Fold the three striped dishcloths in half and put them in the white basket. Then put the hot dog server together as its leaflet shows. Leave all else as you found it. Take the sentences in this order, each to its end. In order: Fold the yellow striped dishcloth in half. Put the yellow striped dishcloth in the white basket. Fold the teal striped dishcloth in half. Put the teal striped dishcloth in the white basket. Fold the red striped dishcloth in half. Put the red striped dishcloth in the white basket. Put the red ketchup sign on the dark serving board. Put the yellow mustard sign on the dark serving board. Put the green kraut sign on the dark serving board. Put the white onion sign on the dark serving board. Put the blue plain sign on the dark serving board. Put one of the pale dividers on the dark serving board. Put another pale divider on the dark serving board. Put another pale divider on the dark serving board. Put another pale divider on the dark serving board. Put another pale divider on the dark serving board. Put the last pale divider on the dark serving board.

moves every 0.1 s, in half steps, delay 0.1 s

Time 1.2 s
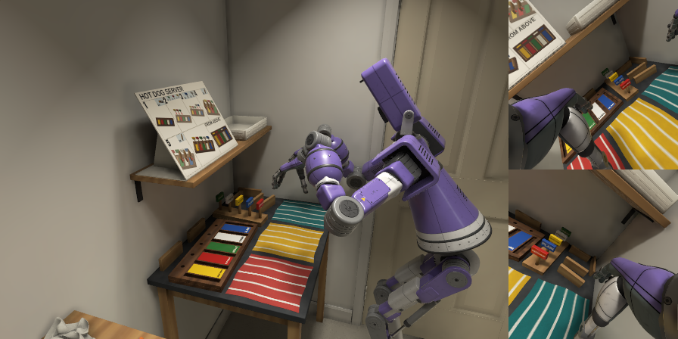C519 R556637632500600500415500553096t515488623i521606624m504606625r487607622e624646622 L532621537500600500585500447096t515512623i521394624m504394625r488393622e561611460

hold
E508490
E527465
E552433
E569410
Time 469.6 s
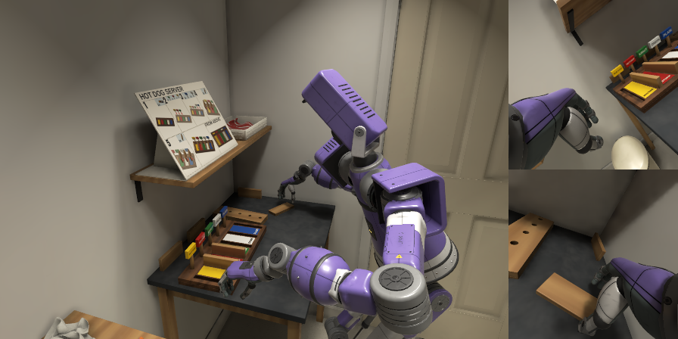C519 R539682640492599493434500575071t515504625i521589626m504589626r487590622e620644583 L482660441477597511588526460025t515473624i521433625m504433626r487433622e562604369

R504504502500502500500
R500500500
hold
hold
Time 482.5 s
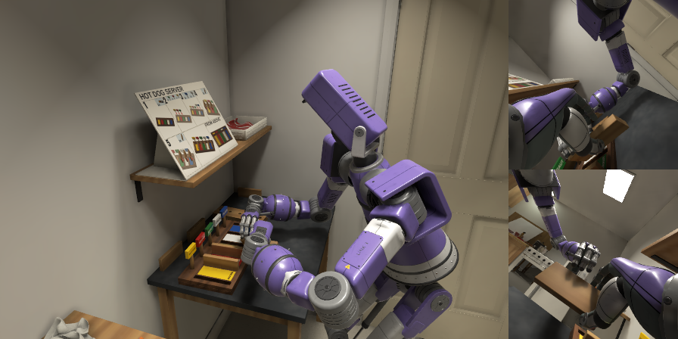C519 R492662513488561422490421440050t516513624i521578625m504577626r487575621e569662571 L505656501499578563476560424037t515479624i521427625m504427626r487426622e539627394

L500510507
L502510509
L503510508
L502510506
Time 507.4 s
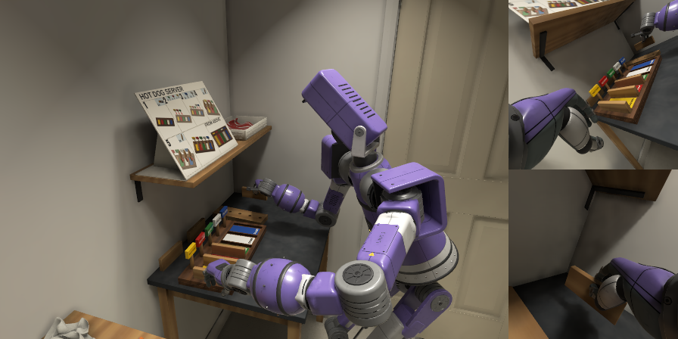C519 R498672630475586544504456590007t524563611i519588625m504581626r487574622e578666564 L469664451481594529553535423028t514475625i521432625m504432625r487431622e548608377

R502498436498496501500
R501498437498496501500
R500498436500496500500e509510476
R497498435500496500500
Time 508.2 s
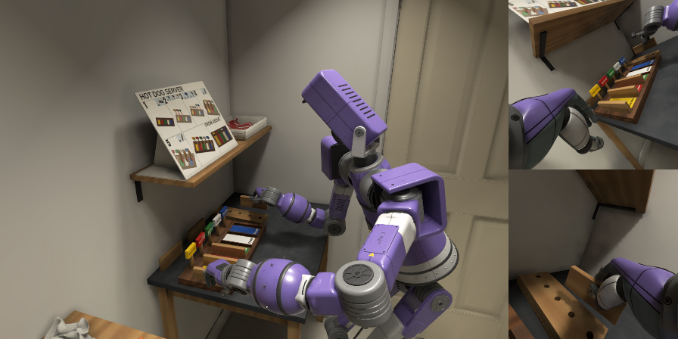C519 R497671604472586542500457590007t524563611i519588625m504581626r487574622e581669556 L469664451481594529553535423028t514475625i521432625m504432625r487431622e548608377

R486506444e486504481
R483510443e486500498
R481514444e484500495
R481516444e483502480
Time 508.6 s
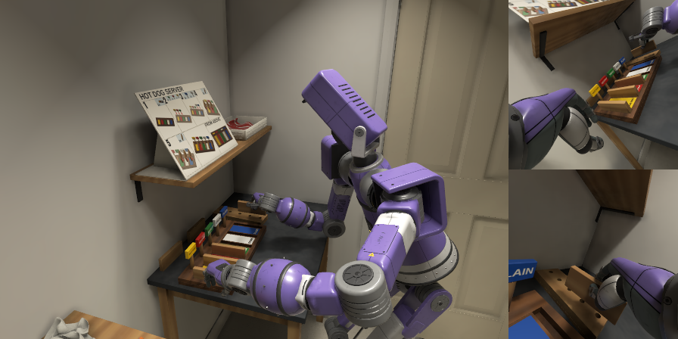C519 R493673590472586542500456590007t524563611i519588625m504581626r487574622e577670553 L469664451481594529553535423028t514475625i521432625m504432625r487431622e548608377

R483516450
R483512460
R487510470
R492508479
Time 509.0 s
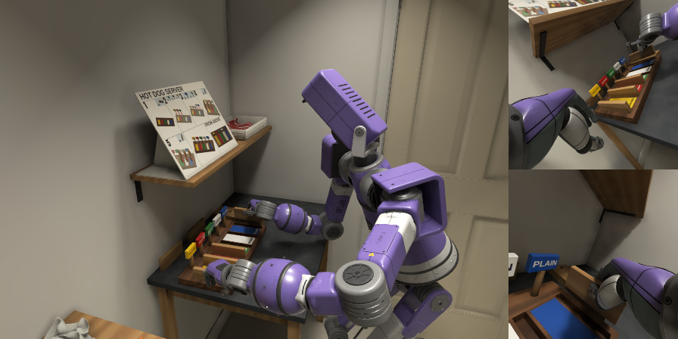C519 R490676580472587542500457590007t524563611i519588625m504581626r487574622e574670547 L469664451481594529553535423028t514475625i521432625m504432625r487431622e548608377

hold
hold
R500500500
hold
hold
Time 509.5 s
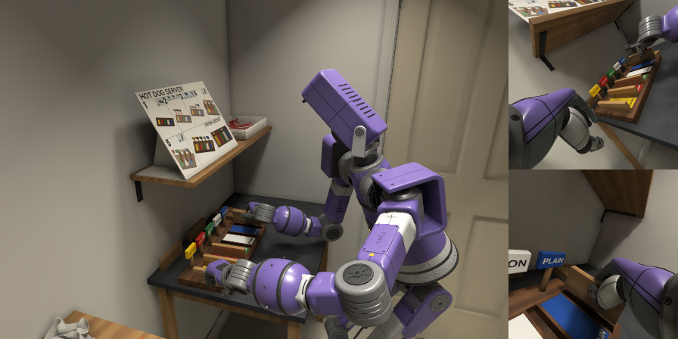C519 R489677578472587541499457590007t524563611i519588625m504581626r487574622e574671547 L469664451481594529553535423028t514475625i521432625m504432625r487431622e548608377

R500502500497498500500
R501504502
R502506503497498500500
R501508502496498501500
R501508502493498500500
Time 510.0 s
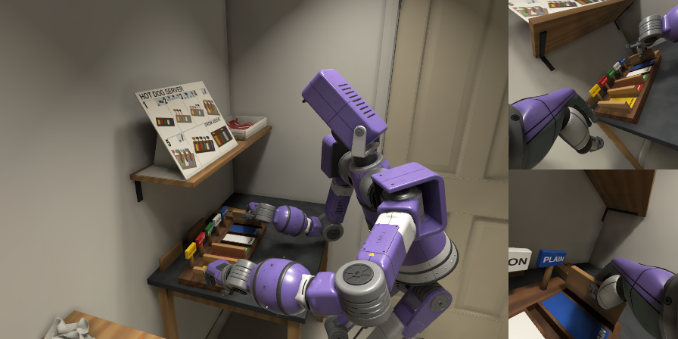C519 R489678578471588539498459591007t524563611i519588625m504581626r487574622e575671547 L469664451481594529553535423028t514475625i521432625m504432625r487431622e548608377

R501508502
R501506502496500501500
R500504500
R500502500
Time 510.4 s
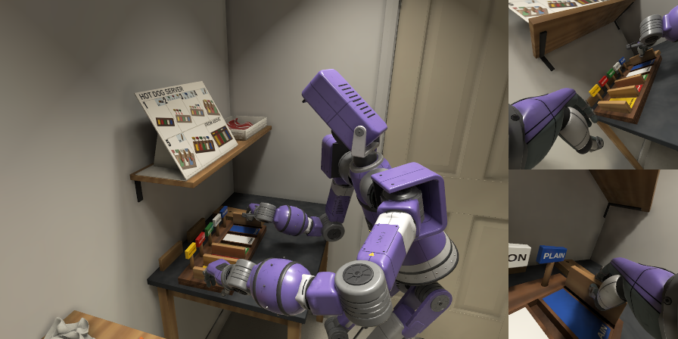C519 R489680578471589535498463593007t524563611i519588625m504581626r487574622e576671547 L469664451481594529553535423028t514475625i521432625m504432625r487431622e548608377

R500500500500498500500
hold
hold
hold
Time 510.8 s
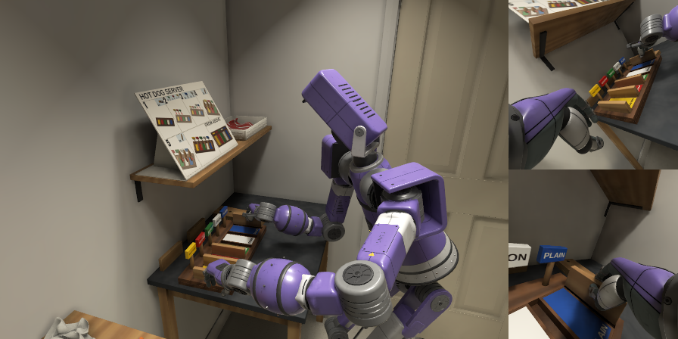C519 R489680578470589535497463593007t524563611i519588625m504581626r487574622e576671547 L469664451481594529553535423028t514475625i521432625m504432625r487431622e548608377

R500500500e498500507
R500502500e496498515
R500504500e498496517
R500504500e499496518
R500506500e498498514
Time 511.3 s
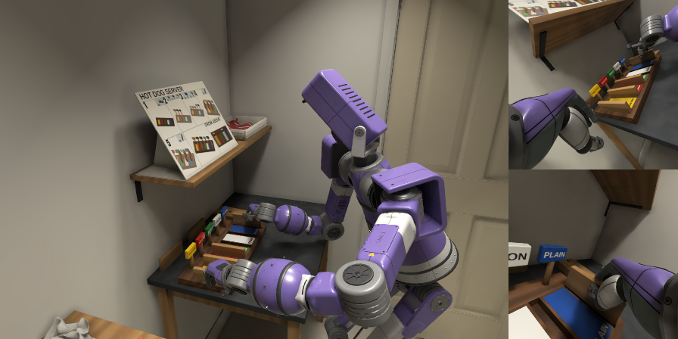C519 R489680578470589535497463593007t524563611i519588625m504581626r487574622e576670550 L469664451481594529553535423028t514475625i521432625m504432625r487431622e548608377

R500506500e500500507
R500506500
R500508500
R500508500
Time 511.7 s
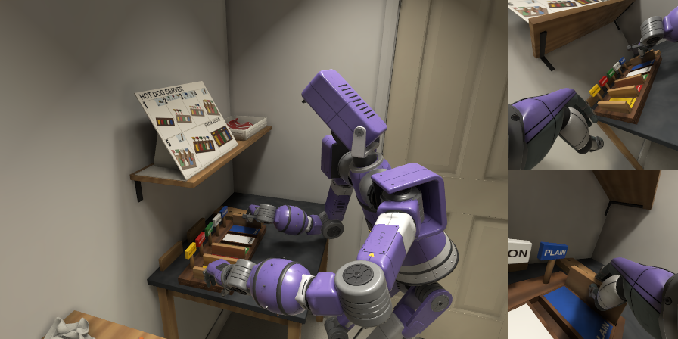C519 R489682579470589535497463593007t524563611i519588625m504581626r487574622e576670551 L469664451481594529553535423028t514475625i521432625m504432625r487431622e548608377

R502506499
R502506499
R500506500
R500506500
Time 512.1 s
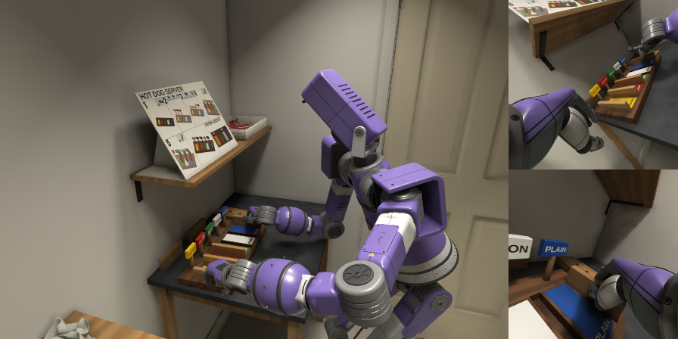C519 R489684578470589535497463593007t524563611i519588625m504581626r487574622e577670551 L469664451481594529553535423028t514475625i521432625m504432625r487431622e548608377

R500508500
R500506500
R500508500
L500500500
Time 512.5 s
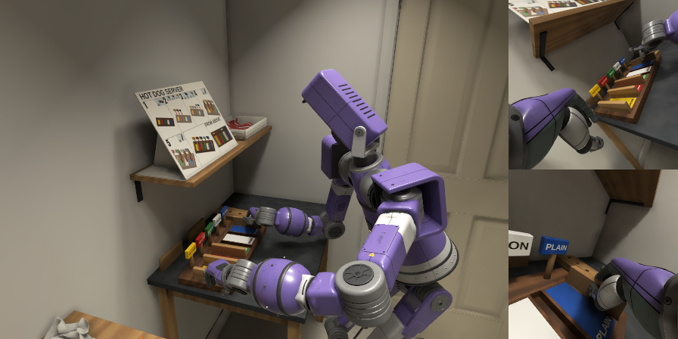C519 R489684578470589535497462593006t524563611i519588625m504581626r487574622e577670551 L469664451481594529553535423028t514475625i521432625m504432625r487431622e548608377

R500500500
hold
hold
hold
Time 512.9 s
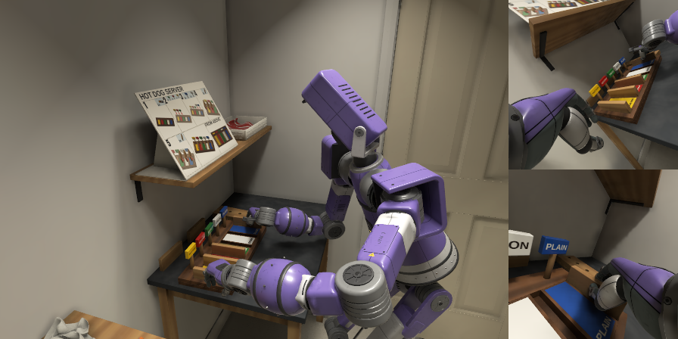C519 R489684578470589535497463593006t524564610i519589625m504581626r487574622e577670551 L469664451481594529553535423028t514475625i521432625m504432625r487431622e548608377

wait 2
Rt494490507i500504500m500507500r500507500
Rt492483510m500509501r501508501
Rt493482510i499506500m500509501r501509501
Rm500505500r500507500
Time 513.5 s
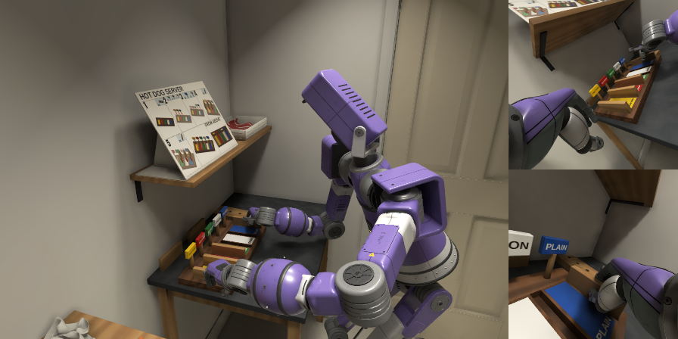C519 R489684578470589535497463593027t517549619i519593625m504590627r488581623e577670551 L469664451481594529553535423028t514475625i521432625m504432625r487431622e548608377

Rt499500501i501503500m500501499
Ri502503500r499501499
Rt499504499i502502500m500500499r500500499
Rm500500499
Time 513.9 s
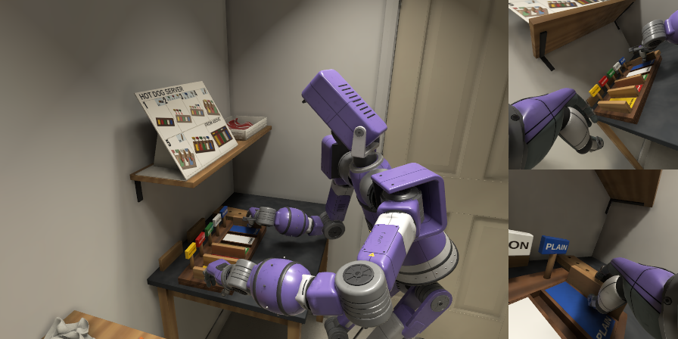C519 R489684578470589535497463593029t516550620i521597625m504591626r488585622e577670551 L469664451481594529553535423028t514475625i521432625m504432625r487431622e548608377

Rt499501500
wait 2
R501484502
R501468502
R500452500
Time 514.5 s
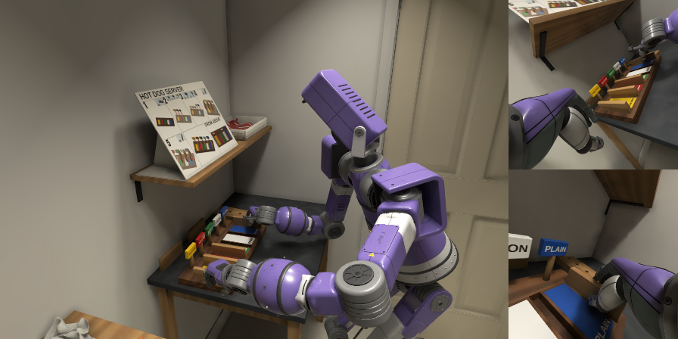C519 R489681579470589535497463593029t515550620i521597625m504591626r488585621e576670551 L469664451481594529553535423028t514475625i521432625m504432625r487431622e548608377

R497440500t499499500
R489428498504494495500
R476424495508486491500
R465428493512480489500e452490499
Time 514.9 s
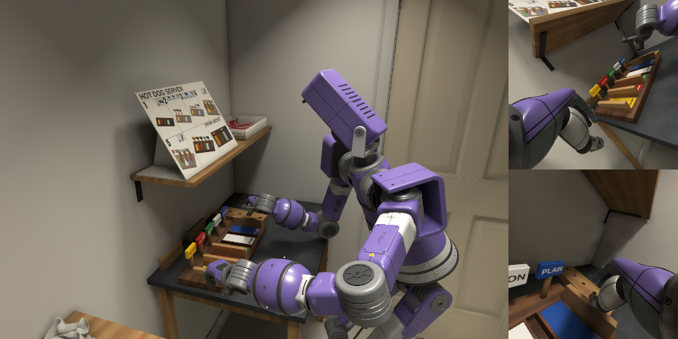C519 R487667578471589536491460591030t515549620i521597625m504591626r488585621e569669552 L469664451481594529553535423028t514475625i521432625m504432625r487431622e548608377

R457434492514474489500e454488502
R457454492514472489500
R461476494512472489500
R466488495507472492500
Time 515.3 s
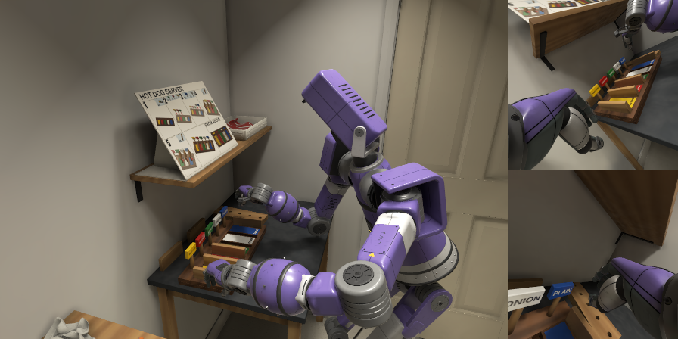C519 R478656577472588539470453583030t515549620i521597625m504591626r488585621e561666554 L469664451481594529553535423028t514475625i521432625m504432625r487431622e548608377

R469492495505474494500
R469494495504472495500
R470496497504470495500
R470496497501470494500
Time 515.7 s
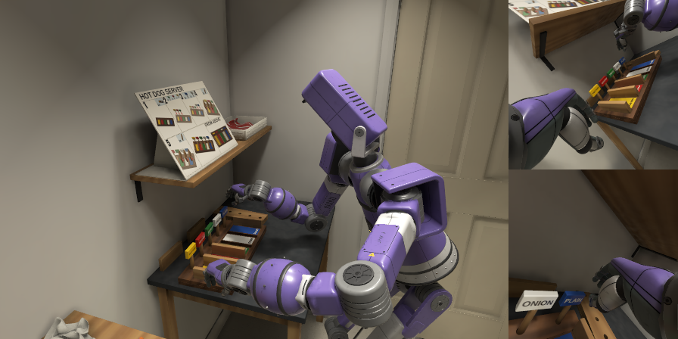C519 R471655576468588536451452573030t515549620i521597625m504591626r488585621e560665559 L469664451481594529553535423028t514475625i521432625m504432625r487431622e548608377

R469496498501472494500
R469496498499472496500
R469496498498472494500
R467498499498472494500e488482531
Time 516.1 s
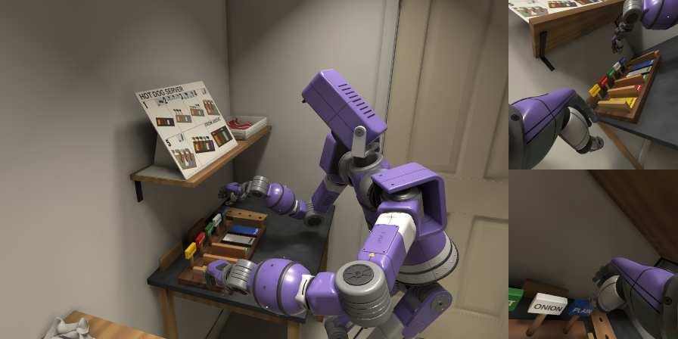C519 R464654575466590528434456561030t515549620i521597625m504591626r488585621e559662565 L469664451481594529553535423028t514475625i521432625m504432625r487431622e548608377

R466498501500474493500
R461500501498476491500
R457506502496476491500
R454524502493478488500
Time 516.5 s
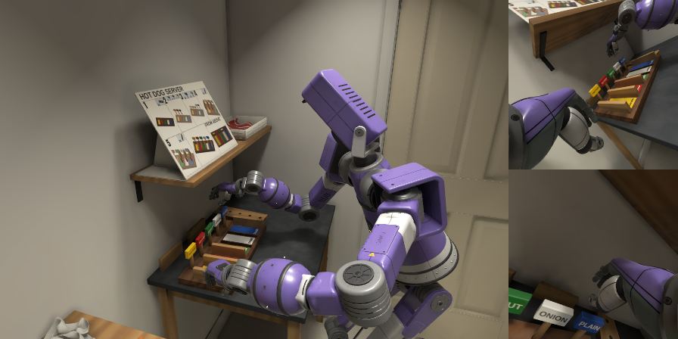C519 R456655575467592521421461548030t515549620i521597625m504591626r488585621e554658570 L469664451481594529553535423028t514475625i521432625m504432625r487431622e548608377

R450542503492478486500
R452548503492482486500
R458546504493486488500
R468536504494490489500
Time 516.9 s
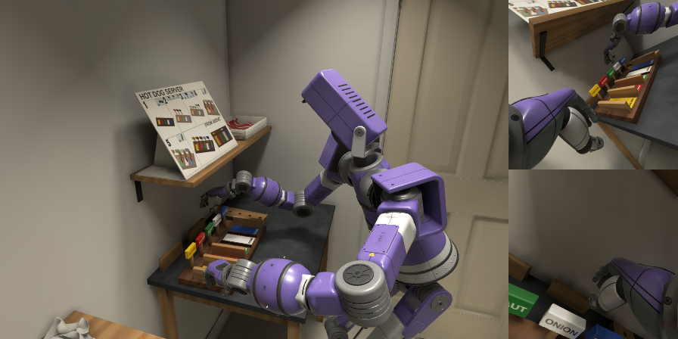C519 R446664575475596511412473538030t515549620i521597625m504591626r488585621e548654571 L469664451481594529553535423028t514475625i521432625m504432625r487431622e548608377

R480524503495492494500
R491512502
R498504501
hold
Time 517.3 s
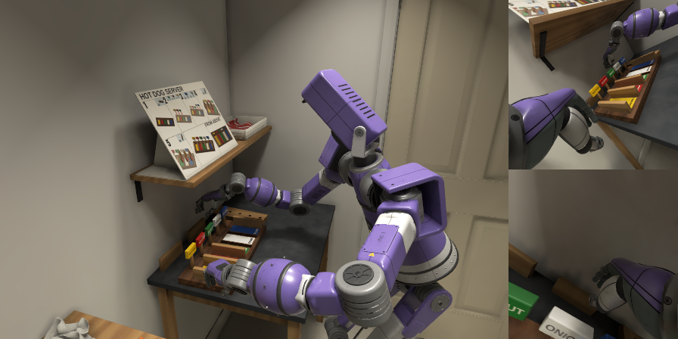C519 R443668575478597509410476535030t515549620i521597625m504591626r488585621e546653571 L469664451481594529553535423028t514475625i521432625m504432625r487431622e548608377

hold
Rt498488503i501491501m500492500r499493500
Rm499496502r497496502
Rt498488503i500491501m499491499r498491499
Rt499491502i500494500m500491499r499491499
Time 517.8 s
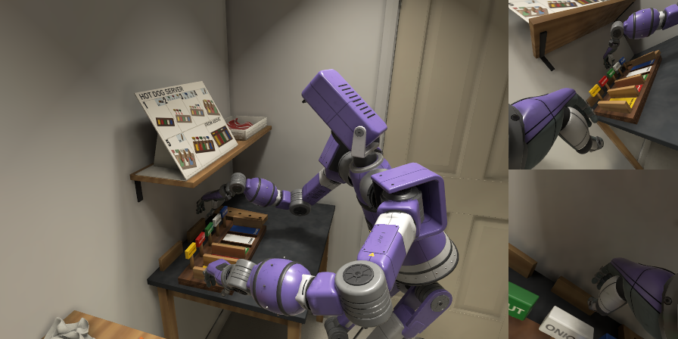C519 R443668575478597509410476536033t513539623i522589626m503586627r486580623e546653571 L469664451481594529553535423028t514475625i521432625m504432625r487431622e548608377

Rm501491499r500492499
Rt500497500i500497499m501492498r501492498
Ri500497500m501492498r501492498
Ri500497500m501492498r501492498
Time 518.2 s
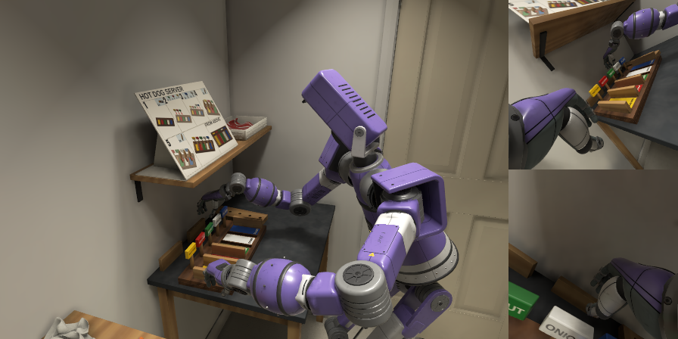C519 R443668575478597509410476536031t512532624i521583626m504574624r486569620e546653571 L469664451481594529553535423028t514475625i521432625m504432625r487431622e548608377

Rm500492497r501492497
Ri500498499m500492497r501492497
Rm500492497r501493497
Rm500493496r501493497
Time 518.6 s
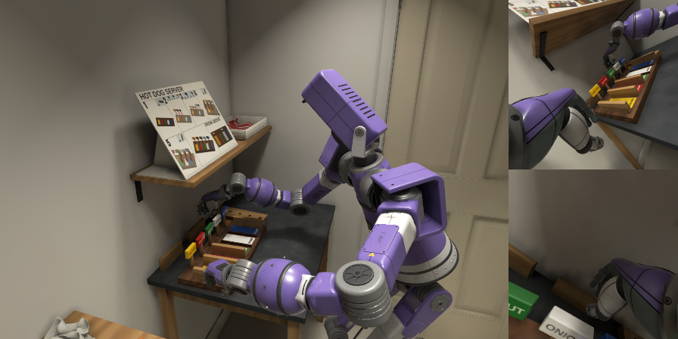C519 R443668575478597509410476536025t512532624i521580625m504563621r487558617e546653571 L469664451481594529553535423028t514475625i521432625m504432625r487431622e548608377

Rm500496501r501494498
Rm500493496r501493496
Rm500493496r501493496
Rm500493496r501493496
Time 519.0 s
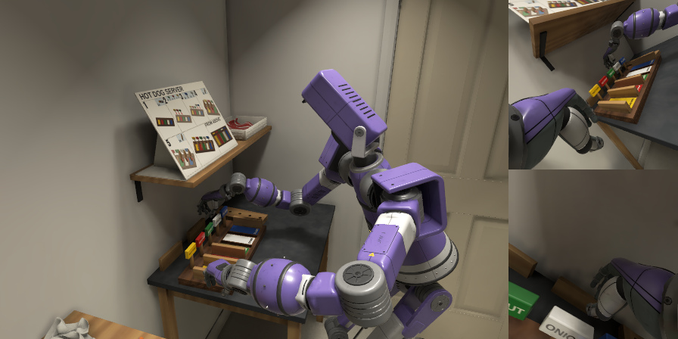C519 R443668575478597509410476536020t512532624i521580625m504555617r488550613e546653571 L469664451481594529553535423028t514475625i521432625m504432625r487431622e548608377

Rm501493495r501494495
Rm501494495r501494495
Rm500494495r500494495
Rm499494495r501494495
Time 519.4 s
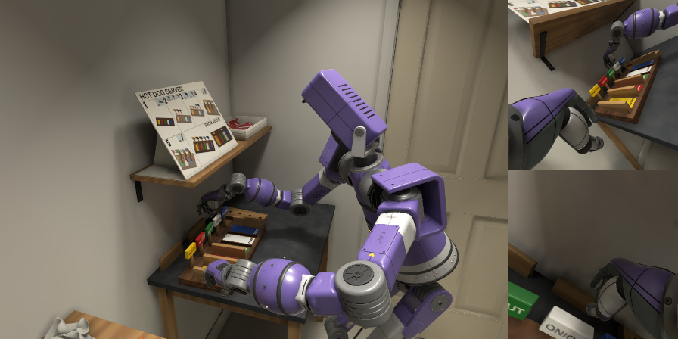C519 R443668575478597509410476536016t512532624i521580625m505546611r489541606e546653571 L469664451481594529553535423028t514475625i521432625m504432625r487431622e548608377

Rm499494494r501495495
Rm499495494r501495494
Rm500495494r501495494
Rm500495494r500495494
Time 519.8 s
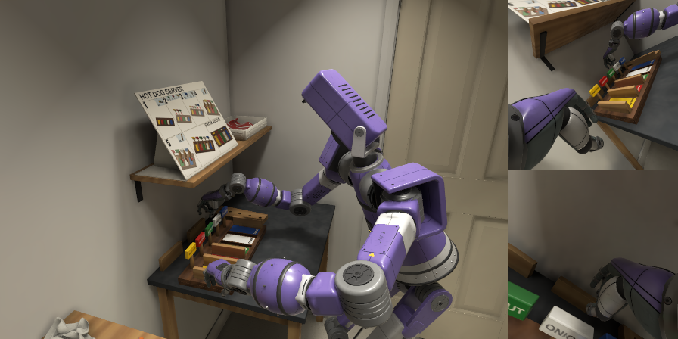C519 R443668575478597509410476536013t512532624i521580625m504540605r491535600e546653571 L469664451481594529553535423028t514475625i521432625m504432625r487431622e548608377

Rm500495494r500496494
Rt500507500i500507500m501496494
Rt500508500m501496494r501496494
Rt500510499i500506500m501496494r501496494
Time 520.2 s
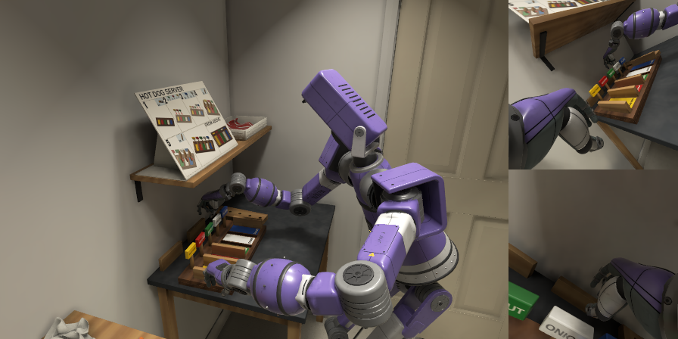C519 R443668575478597509410476536012t513533625i521584625m505536599r491530592e546653571 L469664451481594529553535423028t514475625i521432625m504432625r487431622e548608377

Rr501497494
Rm500496494r500497494
Rm500496494r500497494
Rm500496494r500498494
